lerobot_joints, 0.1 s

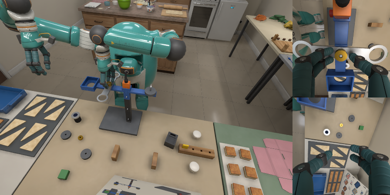R joints 113 101 -66 115 116 -104 44, 340 -345 429, 22 0 -98, 98 1 22, 38, tips 0 -28 145, 12 27 147, -12 27 147. L joints 115 22 -64 94 108 -97 -96, 313 -101 323, 0 0 -100, 97 -26 0, 33, tips 0 26 145, 12 -25 146, -12 -24 147. Torso joints 486. Base. Camera 870 26 805, -68 8 -73, 7 100 4
{"right_j1.pos": 113.1, "right_j2.pos": 101.0, "right_j3.pos": -65.7, "right_j4.pos": 115.1, "right_j5.pos": 116.4, "right_j6.pos": -104.2, "right_j7.pos": 44.2, "right_grip.pos": 30, "right_thumb_x.pos": 0.0, "right_thumb_y.pos": -28.4, "right_thumb_z.pos": 145.1, "right_index_x.pos": 11.5, "right_index_y.pos": 27.1, "right_index_z.pos": 146.9, "right_middle_x.pos": -11.5, "right_middle_y.pos": 26.8, "right_middle_z.pos": 146.5, "left_j1.pos": 114.5, "left_j2.pos": 22.5, "left_j3.pos": -64.4, "left_j4.pos": 94.0, "left_j5.pos": 108.3, "left_j6.pos": -97.5, "left_j7.pos": -96.4, "left_grip.pos": 26, "left_thumb_x.pos": 0.0, "left_thumb_y.pos": 25.5, "left_thumb_z.pos": 145.4, "left_index_x.pos": 11.5, "left_index_y.pos": -24.8, "left_index_z.pos": 146.5, "left_middle_x.pos": -11.5, "left_middle_y.pos": -24.4, "left_middle_z.pos": 146.8, "t1.pos": 485.7, "forward.pos": 0.0, "left.pos": 0.0, "turn_left.pos": 0.0}

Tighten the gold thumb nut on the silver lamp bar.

{"right_j1.pos": 113.1, "right_j2.pos": 101.0, "right_j3.pos": -65.8, "right_j4.pos": 115.1, "right_j5.pos": 116.4, "right_j6.pos": -104.2, "right_j7.pos": 44.2, "right_grip.pos": 31, "right_thumb_x.pos": 0.0, "right_thumb_y.pos": -28.3, "right_thumb_z.pos": 145.7, "right_index_x.pos": 11.5, "right_index_y.pos": 27.0, "right_index_z.pos": 146.8, "right_middle_x.pos": -11.5, "right_middle_y.pos": 27.1, "right_middle_z.pos": 146.5, "left_j1.pos": 117.0, "left_j2.pos": 24.0, "left_j3.pos": -67.6, "left_j4.pos": 94.1, "left_j5.pos": 110.9, "left_j6.pos": -94.3, "left_j7.pos": -67.7, "left_grip.pos": 26, "left_thumb_x.pos": 0.0, "left_thumb_y.pos": 26.0, "left_thumb_z.pos": 145.3, "left_index_x.pos": 11.5, "left_index_y.pos": -24.9, "left_index_z.pos": 146.4, "left_middle_x.pos": -11.5, "left_middle_y.pos": -24.3, "left_middle_z.pos": 146.8, "t1.pos": 485.9, "forward.pos": 0.0, "left.pos": 0.1, "turn_left.pos": 0.0}
